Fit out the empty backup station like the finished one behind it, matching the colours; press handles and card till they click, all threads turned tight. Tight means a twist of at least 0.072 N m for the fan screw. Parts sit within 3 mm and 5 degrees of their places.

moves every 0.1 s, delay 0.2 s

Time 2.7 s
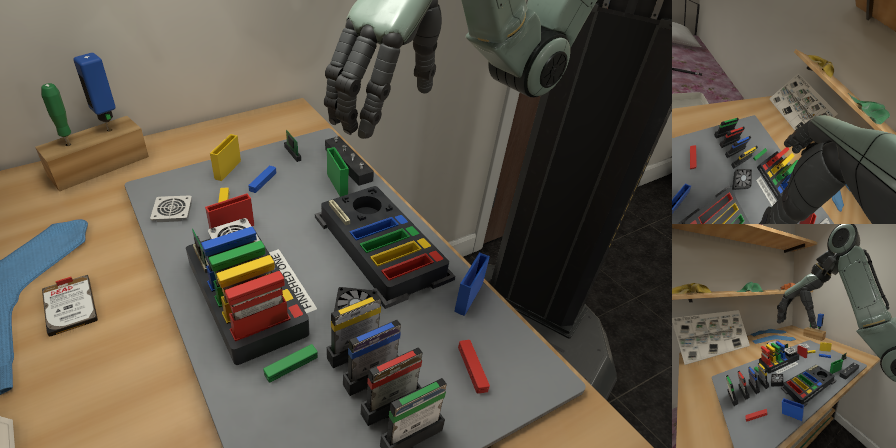C540 R518579402500600500436500423115t519487648i527625649m505626650r484626645e577590458

hold
Rm500498500
Ri497500500m500477498r500488501
Ri495500500m501448482r500451492
Ri493500499m502435455r502430465
Rm502453449r503439438
Rm502479463r504471444
Rm501495485
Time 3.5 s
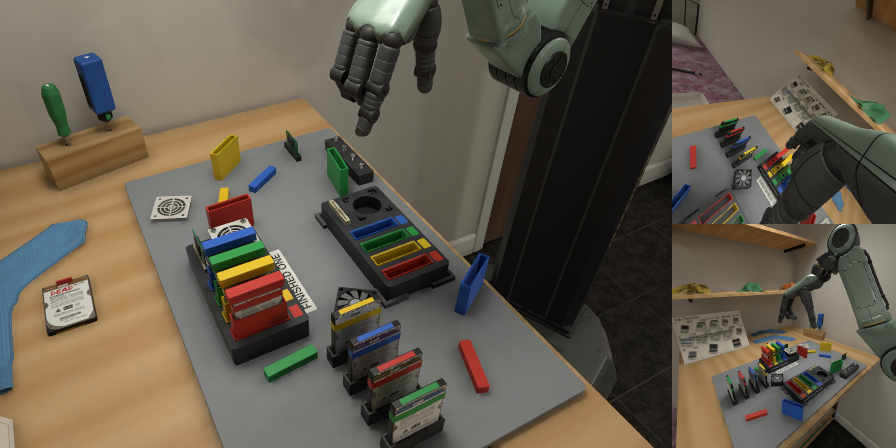C540 R518579402500600500436500423087t519487648i521622649m506563619r484564625e577590458

Rm501498492
Ri500501500m500500495
R496500502t500503501i500497500m500500496r500500499
R490501505500502500500t500507501i500496500
R478509511500504500500t500510501i500495500
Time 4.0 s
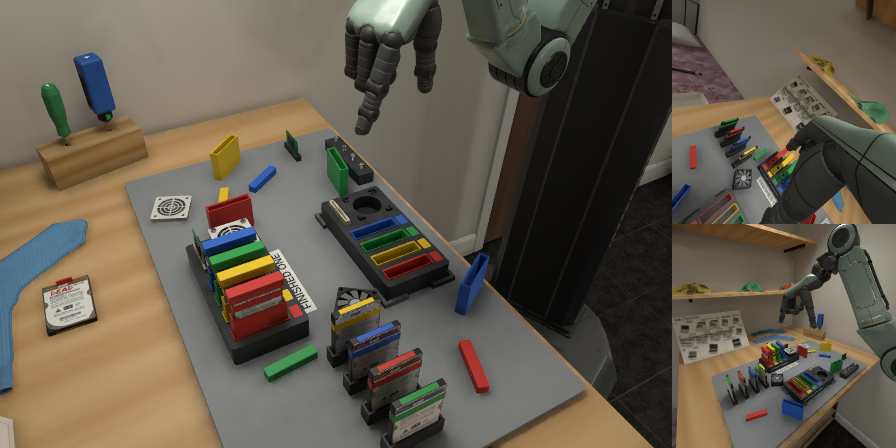C540 R518579402500600500436500423081t520487647i520621650m508552591r487548580e577590458

R463522518500506500500t500506502i500493501m500500499
R454532522500507500500t500520503i501476501m500500497r500500497
R452537523500508500500t500501500i499500500m500499500r499500500
R453539523500508501500t500507500i500495500m500500499r500500499
R454539523500508502500t500492497i499513498m500500502r500500502
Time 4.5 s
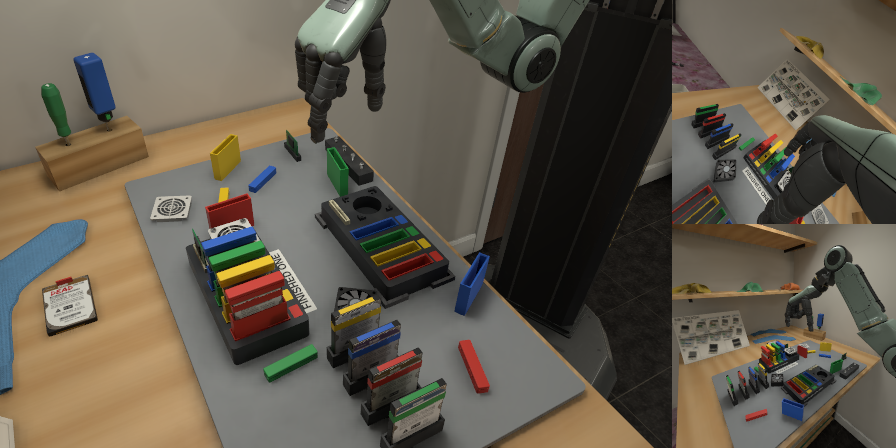C540 R501589410501600500429501430055t520504651i520602651m508553588r487548578e575590463

R454540523500508501500i500507499
R454541522500507501500r500500501
R454543522500507502500
R455543522499508502500
R458542520499508502500
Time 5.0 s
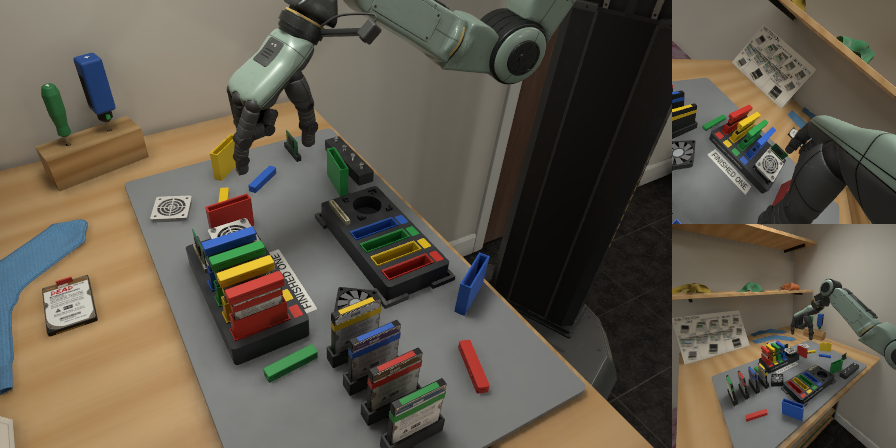C540 R473614424501600500419501441067t520498648i520615650m508552590r487548580e569589470

R462541519500507502500
R471536515501505502500
R481526509500503502500
R491515504
R497505501
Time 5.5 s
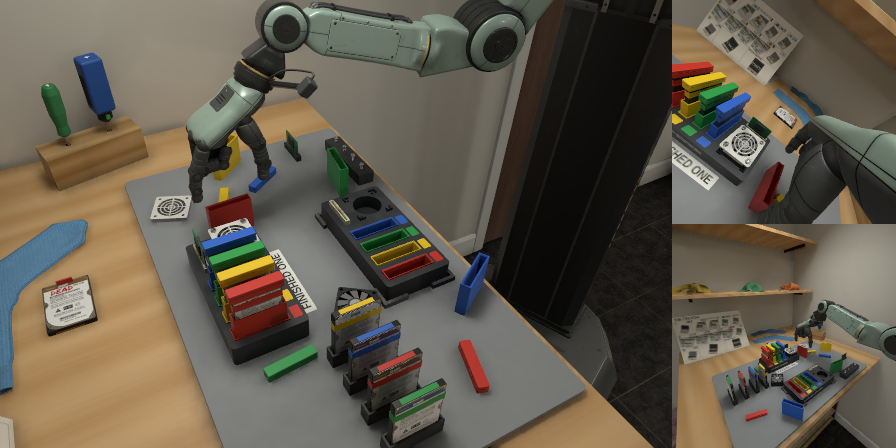C540 R456633433501600500414501450067t520498648i520615650m508552590r487548580e563585472

hold
hold
R500501500t500502500
R500505500t500506500i500496500
R500510500500501500500t500507500i500495500
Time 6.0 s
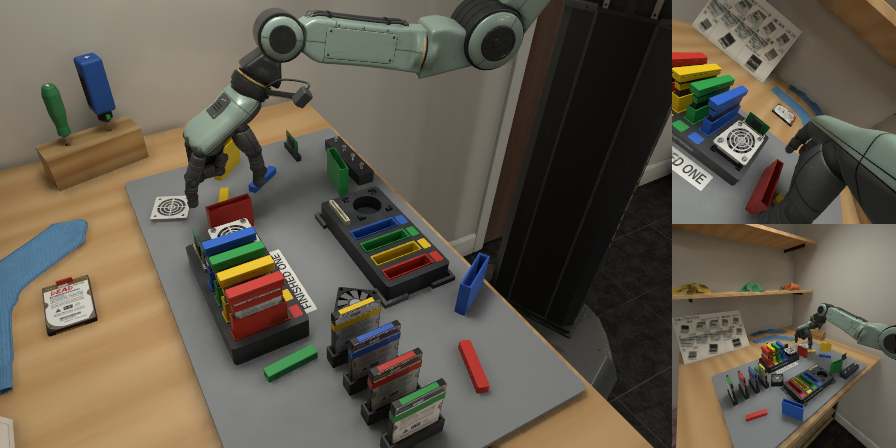C540 R454635433500600500413500450067t520498648i520615650m508552590r487548580e562584472

R500513499t500507500
R500515499t500506500i500496500
R500514500t500506500i500495500
R500511500t500505500
R500506500t500505500i500495500
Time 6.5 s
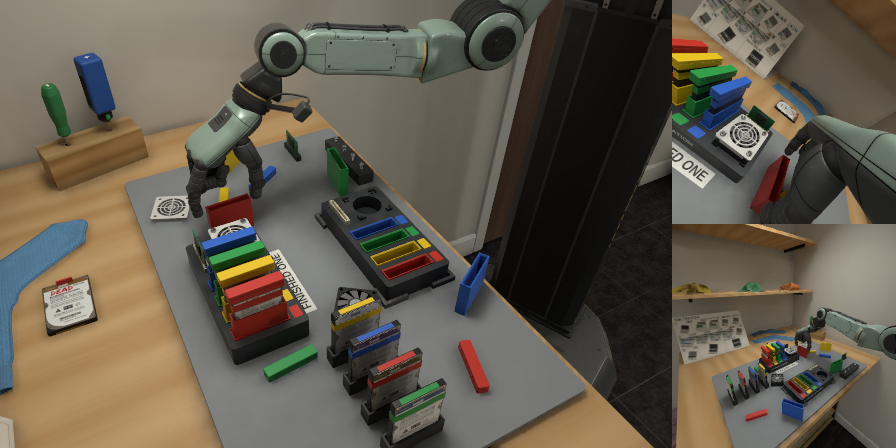C540 R454643433500600500413500451053t520508648i520608650m508552590r487548580e562585472

Rt500505500i500495500
Rt499500500i499500500
Rt500507500i500494500m500500499r500500499
Rt501514500i501486500m500499496r500500496
Rt501520498i502480499
R501499500m500500496r500500496
R501495500t501520498i502479499m500500496r500500497
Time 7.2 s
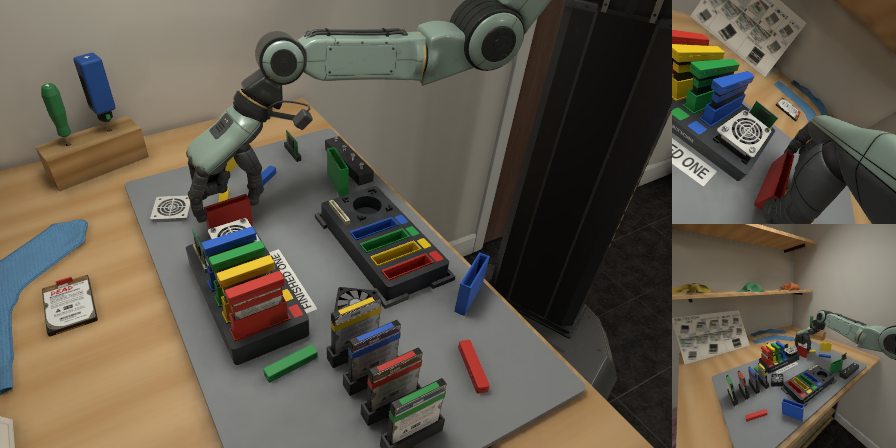C540 R454644433500600500413500451047t520512649i519604650m508552589r487548579e562585472

R501488500m500500496r500500497
R507473497m500500496r500500497
R516461493501500499500t501520498m500500496r500501497
R528459487
R539465482m500500496r500501497
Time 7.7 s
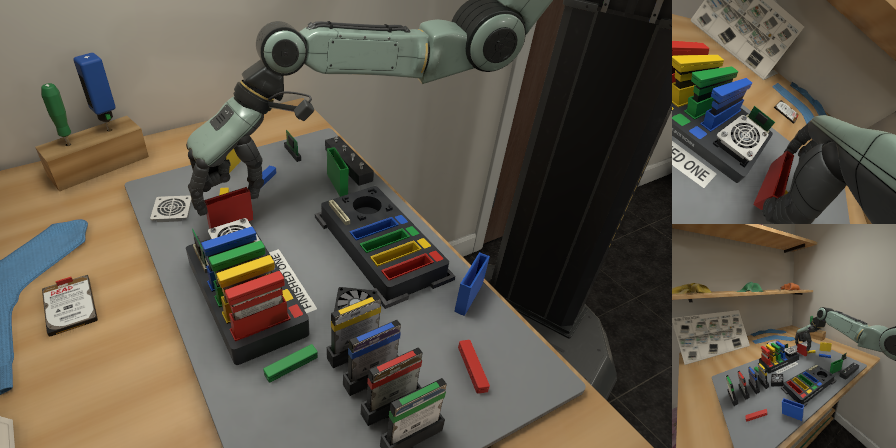C540 R455638433500600500413499451045t520513649i520603650m508552582r487548573e563585472

R548474478500501498500
R552482476
R555489475501501497500m500502499r500501498
R556494475
R556499475501500498500
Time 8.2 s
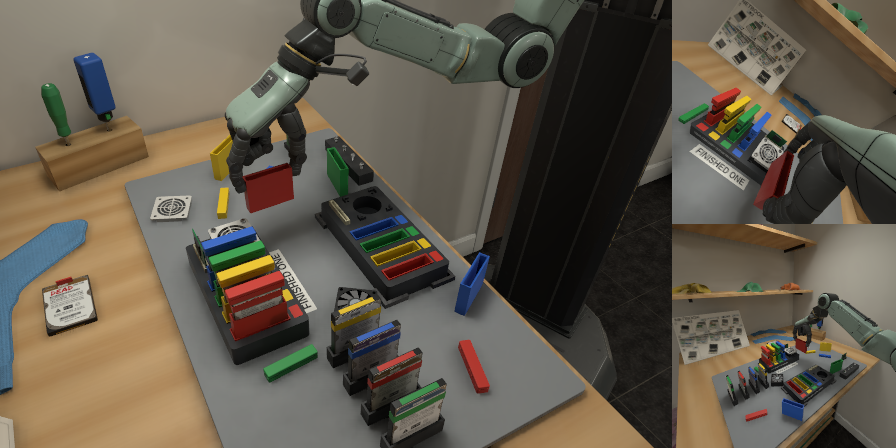C540 R477621423500600500412501452045t520513649i520603650m508552577r487549569e577592470

R557503474501500498500m500501499r500502499
R556507474501501497500
R555511475
R551516477500500498500
R545519480500500498500
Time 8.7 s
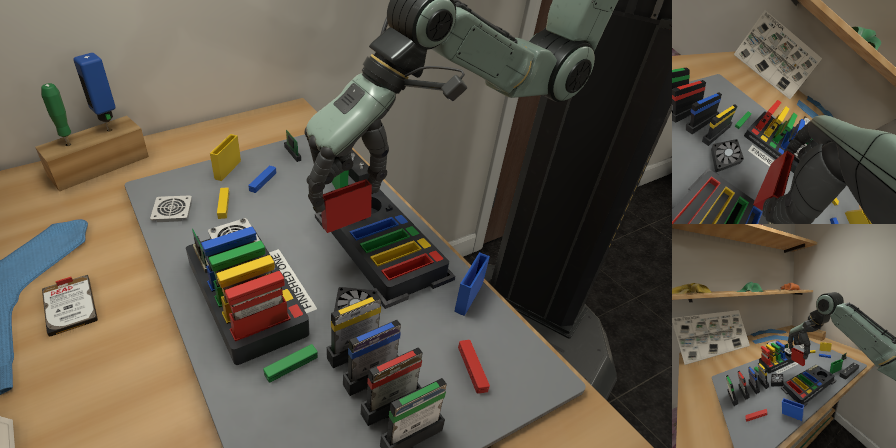C540 R507621409503600502411504454047t520513649i520603650m508554576r487552567e595598470

R530519487
R516517493
R506511497500500499500
hold
hold
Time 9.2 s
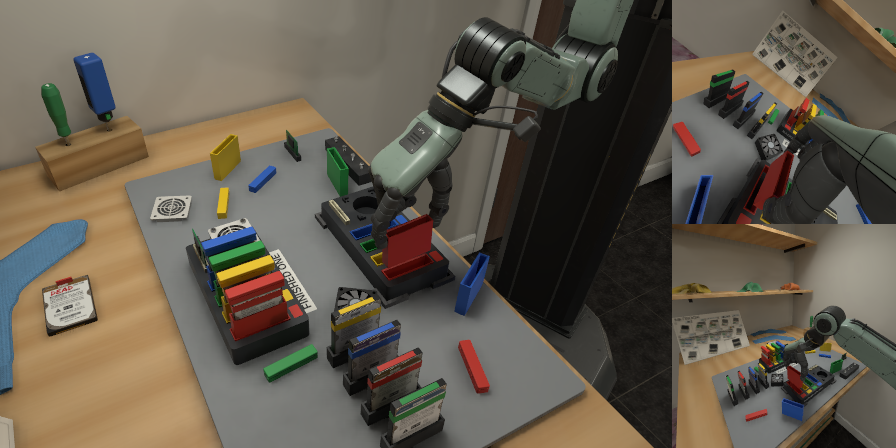C540 R527630400505600503411506454047t520513649i520603650m508554575r487552567e606601474

hold
R501504501
R501508501501500500500
R501508501
R500506500
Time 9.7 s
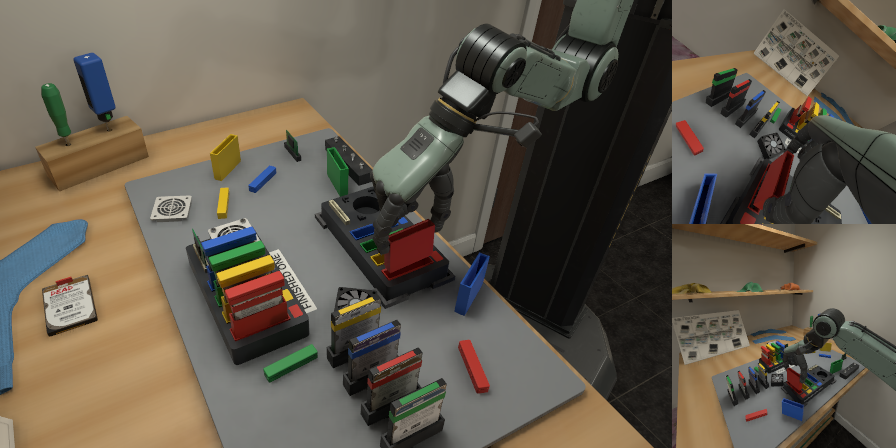C540 R528632400505600503411506454047t520513649i520603650m508554575r487552567e607601474

R499503499
R498502499499500501500
R500503500498500502500
R502506502498500504500
R503511502498500504500
